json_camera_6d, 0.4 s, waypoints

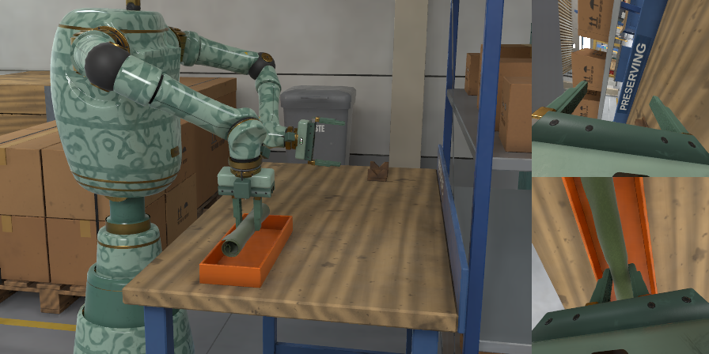R -37 99 1461, 4 93 38, 98 4 -20, 29. L 211 -97 1990, 98 12 -18, -8 96 25, 110. Base. Camera 1359, 0 -97 -23
{"right": {"position": [-0.037, 0.099, 1.461], "rotation": [0.203, -0.377, 0.904, 0.978, 0.045, -0.201], "gripper": 0.029}, "left": {"position": [0.211, -0.097, 1.990], "rotation": [-0.206, 0.235, -0.950, -0.076, 0.964, 0.255], "gripper": 0.110}, "base": [0.000, 0.000, 0.000]}

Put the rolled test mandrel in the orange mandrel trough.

{"right": {"position": [-0.032, 0.140, 1.472], "rotation": [0.205, -0.375, 0.904, 0.978, 0.053, -0.200], "gripper": 0.019}, "left": {"position": [0.211, -0.097, 1.990], "rotation": [-0.206, 0.234, -0.950, -0.076, 0.964, 0.254], "gripper": 0.110}, "base": [0.000, 0.000, 0.000]}
